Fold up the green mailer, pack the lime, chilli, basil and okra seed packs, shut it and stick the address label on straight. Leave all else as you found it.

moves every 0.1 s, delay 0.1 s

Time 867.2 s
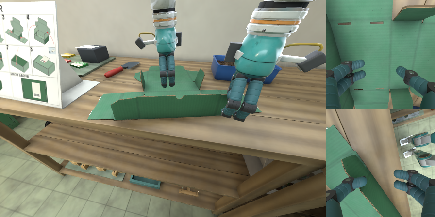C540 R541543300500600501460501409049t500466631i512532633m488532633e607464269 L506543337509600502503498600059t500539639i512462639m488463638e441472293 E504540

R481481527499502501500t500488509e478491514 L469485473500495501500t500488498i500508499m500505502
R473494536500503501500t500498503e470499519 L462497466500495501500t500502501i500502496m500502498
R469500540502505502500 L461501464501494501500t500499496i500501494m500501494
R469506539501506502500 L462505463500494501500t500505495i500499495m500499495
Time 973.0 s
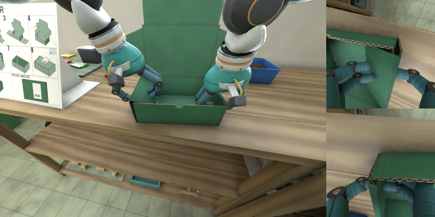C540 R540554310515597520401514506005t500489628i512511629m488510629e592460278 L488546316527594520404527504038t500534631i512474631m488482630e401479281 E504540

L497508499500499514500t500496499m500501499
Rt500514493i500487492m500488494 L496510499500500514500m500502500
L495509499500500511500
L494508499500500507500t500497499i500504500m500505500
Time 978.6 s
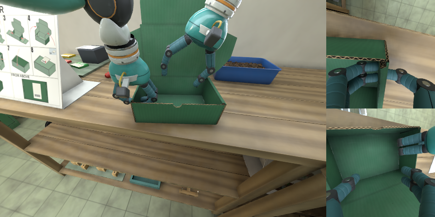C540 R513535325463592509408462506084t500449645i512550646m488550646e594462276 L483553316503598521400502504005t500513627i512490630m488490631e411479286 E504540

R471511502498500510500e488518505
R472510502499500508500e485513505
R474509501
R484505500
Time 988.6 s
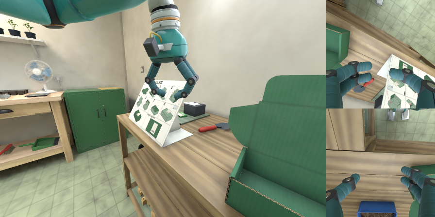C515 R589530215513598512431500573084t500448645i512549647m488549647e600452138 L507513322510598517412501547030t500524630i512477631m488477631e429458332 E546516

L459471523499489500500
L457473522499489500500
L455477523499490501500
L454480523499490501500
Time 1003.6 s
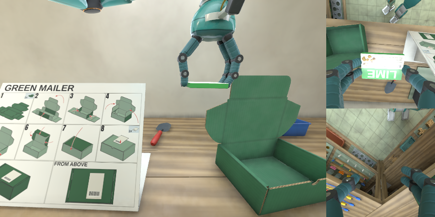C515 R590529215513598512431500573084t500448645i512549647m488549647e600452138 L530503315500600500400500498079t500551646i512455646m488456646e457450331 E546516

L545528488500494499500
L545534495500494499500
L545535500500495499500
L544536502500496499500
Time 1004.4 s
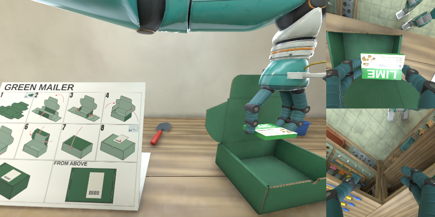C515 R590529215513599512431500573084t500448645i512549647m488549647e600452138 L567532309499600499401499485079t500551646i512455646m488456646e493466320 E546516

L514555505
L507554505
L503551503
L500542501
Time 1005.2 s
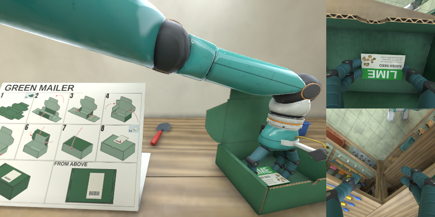C515 R590529215513598512431500573084t500448645i512549647m488549647e600452138 L575566311500600500401500485078t500552646i512456646m488456646e503488311 E546516

hold
Lt500489500i500508500m500509500
Lt500496500i500503500m500503500
Lt500501500i500499500m500499500
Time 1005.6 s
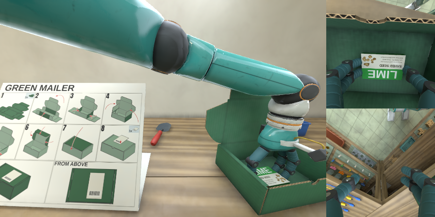C515 R590529215512599512431500573084t500448645i512549647m488549647e600452138 L575566312501600500401502485079t500553645i512456646m488457646e502488311 E546516

Lt500502500i500497500m500497500
Lt500502500i500496500m500496500
Lt500503500i500495500m500495500
Lt500508500i500486501m500485501
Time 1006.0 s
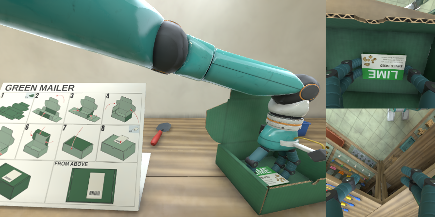C515 R590529215513599512431500573084t500448645i512549647m488549647e600452138 L575566312501600500401501485083t500556645i512455646m488456646e502488311 E546516

Lt500507500i500484501m500483501
Lt500504500i500482500m500482500
Lt500498500i500487499m500487499
Lt500496500m500491499
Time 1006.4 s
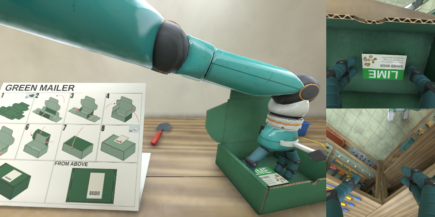C515 R590529215513599512431500573084t500448645i512549647m488549647e600452138 L575566312502600500401502485104t500562645i512441646m488442646e502488311 E546516

Lt500496500i500499500
L500499500t500499500i500503500m500492499
L500480500i500504501m500494500e501485503
L500456500m500499500e498471508
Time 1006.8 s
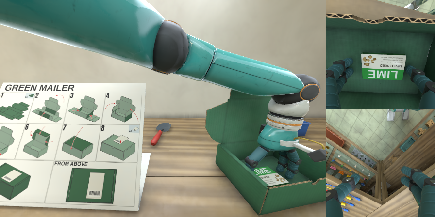C515 R590529215513599512431500573084t500448645i512549647m488549647e600452138 L575566311500600500401500485106t500560645i512438646m488435646e502488311 E546516

L497442500m500506501e494465510
L493443499i500501500m500507501e491467510
L485447499m500506501e484469514
L476451498e477470518
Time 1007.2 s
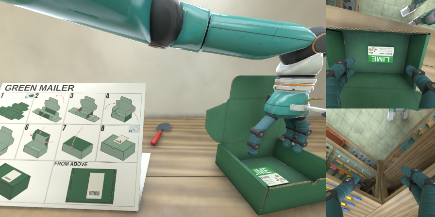C515 R590529215513598512431500573084t500448645i512549647m488549647e600452138 L573542311501600500401501485104t500560645i512440647m488438646e500474315 E546516

L467455498
L460460498
L456463499500501501500
L455465499500503501500
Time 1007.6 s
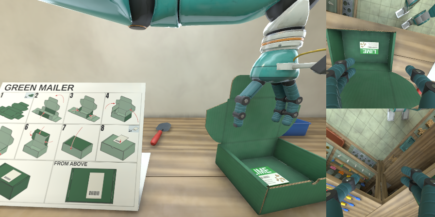C515 R590529215513599512431500573084t500448645i512549647m488549647e600452138 L558523310501600501401501485102t500560645i512440646m488440647e486462324 E546516

L455466500500503501500
L454466504501503501500e457478509
L454470512501504501500e455481507
L455475521500504501500e454487506
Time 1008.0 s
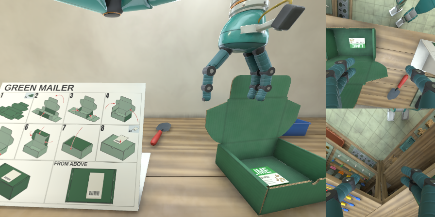C515 R590529215513599512431500573084t500448645i512549647m488549647e600452138 L541510311501600502401501489102t500560645i512440646m488440647e468453330 E546516

L459483532500503501500e456494505
L464488541501503501500e459498503
L467493545501504500500e463501501
L467496547501504500500e465502499
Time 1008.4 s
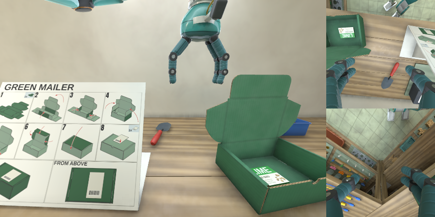C515 R590529215513599512431500573084t500448645i512549647m488549647e600452138 L521500326501600503400501496102t500560645i512440646m488440647e449449332 E546516

L465499544501504501500e467503498
L461501542501503501500e465502496
L457505535501503500500e463503494
L453505530501503500500e458501490
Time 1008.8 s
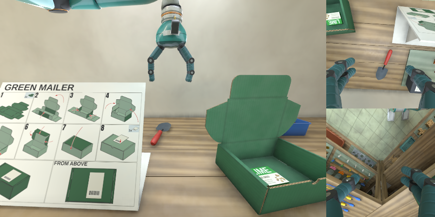C515 R590529215512599512431500573084t500448645i512549647m488549647e600452138 L505500345501600504400501501102t500560645i512440646m488440647e433450331 E546516

L450507525501504500500
L449510522501504500500
L448509521502503500500
L448510521502503500500
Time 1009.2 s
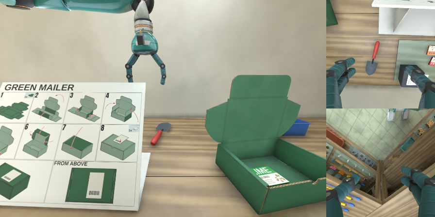C515 R590529215513599512431500573084t500448645i512549647m488549647e600452138 L484504356502600506400501507102t500560645i512440646m488440647e415450326 E546516

L448511520501504500500
L448512520501504500500
L448514519501503500500
L448516517501503500500
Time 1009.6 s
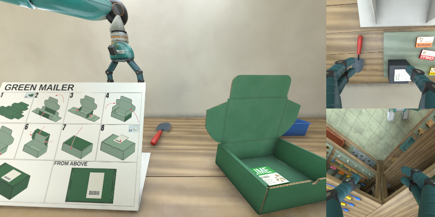C515 R590529215513599512431500573084t500448645i512549647m488549647e600452138 L461509365502600508401501512102t500560645i512440646m488440647e401450317 E546516

L450519515501503500500
L450522514501503500500
L450524513501504500500
L450524512501504500500
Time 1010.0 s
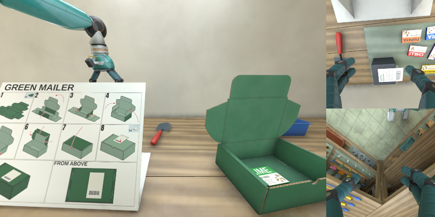C515 R590529215513599512431500573084t500448645i512549647m488549647e600452138 L439517372503600509401501517102t500560645i512440646m488440647e392448309 E546516

L451524512
L450525513
L450526513e496505498
L450525513
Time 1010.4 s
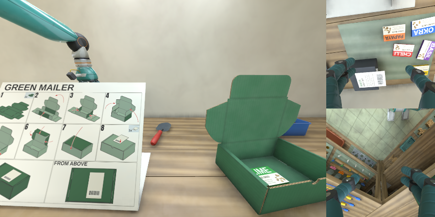C515 R590529215513599512431500573084t500448645i512549647m488549647e600452138 L417528378503600509402501520102t500560645i512440646m488440647e389447306 E546516

L452524512
L455523510
L473513507
L491504503
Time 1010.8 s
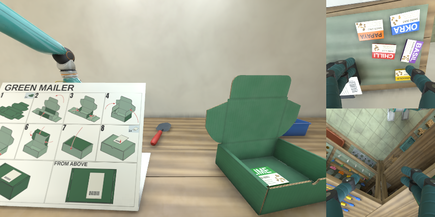C515 R590529215513599512431500573084t500448645i512549647m488549647e600452138 L397538382503600509402501520102t500560645i512440646m488440647e390450308 E546516

hold
hold
hold
L500520501t500497500i500504500m500503500
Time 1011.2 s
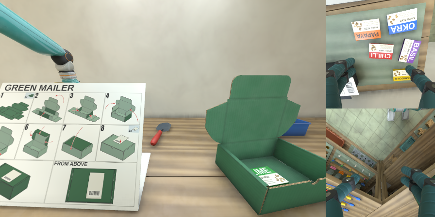C515 R590529215513599512431500573084t500448645i512549647m488549647e600452138 L397539383503599510402501520102t500560645i512440646m488440647e390451308 E546516

L501540503t500498501i500503501m500501500
L501548503500500500500t500493501i500506501m500505501
L500545503t500500501i500501500m500501500
L499537502501500500500t500496500i500505500m500504500
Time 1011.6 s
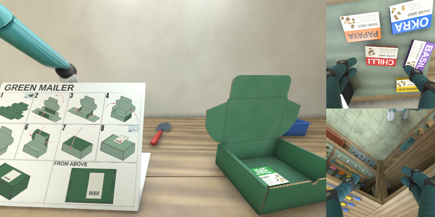C515 R590529215513599512431500573084t500448645i512549647m488549647e600452138 L397552384503599510402501520097t500558646i512444647m488442647e395455314 E546516

L500526501t500501499i500499499m500500499
L500513501t500497500i500503500m500502500
Lt500502500i500498500m500499500
L500502500t500502500i500498500
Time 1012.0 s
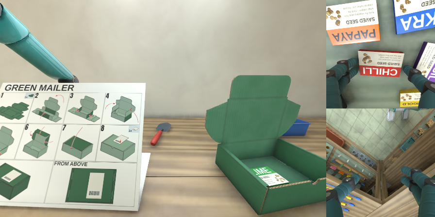C515 R590529215513599512431500573084t500448645i512549647m488549647e600452138 L397564384503599510402501520093t500555646i512446646m488445647e399460319 E546516

Lt500497500i500504500m500504500
Lt500489500i500512500m500511500
Lt500488500
Li500513501m500511500
Lt500504500i500506501m500499500
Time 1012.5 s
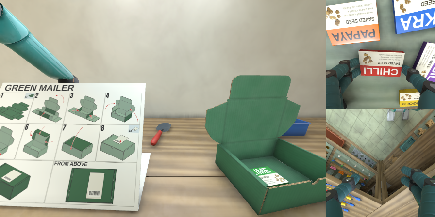C515 R590529215513599512431500573084t500448645i512549647m488549647e600452138 L397564385503599511402501520083t500551646i512450646m488452647e399460319 E546516

Lt500501500i500503501m500502500
Lt500495500i500506500m500505500
Lt500487500i500510500m500510500
Lt500487500i500512500m500510500
Lt500486499i500515499m500513499
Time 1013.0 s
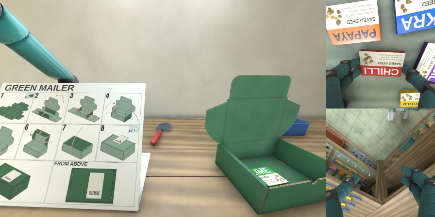C515 R590529215512599512431500573084t500448645i512549647m488549647e600452138 L397564385504599510402502520081t500551646i512452646m488453647e399460319 E546516

hold
Lt500486499
Li500514500
L499498500
L500480500
L502460501
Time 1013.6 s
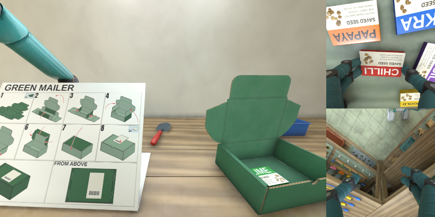C515 R590529215513599512431500573084t500448645i512549647m488549647e600452138 L397563384503599510402501520079t500550645i512454646m488454647e399460319 E546516

L504447501
L508445499
L518450497
L528456494
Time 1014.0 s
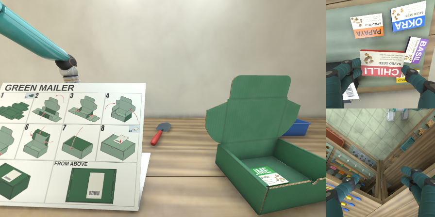C515 R590529215513599512431500573084t500448645i512549647m488549647e600452138 L400541384503599511402501520079t500551645i512454646m488455647e392452311 E546516

L537464490
L544471487
L548476486500499500500
L549478486500497500500e500502501
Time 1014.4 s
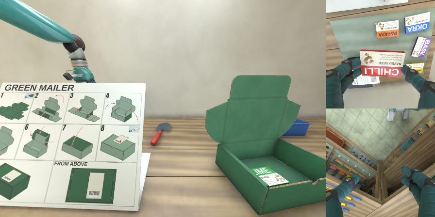C515 R590529215513599512431500573084t500448645i512549647m488549647e600452138 L417526380503599511402501519079t500551645i512454646m488455647e389448306 E546516

L548480486499496500500
L549480485499497500500
L550481484499497500500
L550480485500497499500
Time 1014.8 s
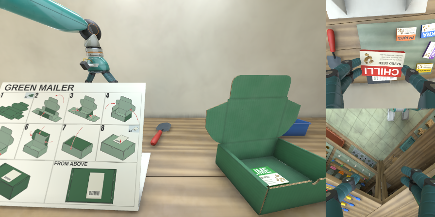C515 R590529215513599512431500573084t500448645i512549647m488549647e600452138 L438516373502599511401500515079t500551645i512454646m488455647e390449307 E546516

L550482484500497499500
L550484483500497500500
L550486482500497500500
L550488481499496500500
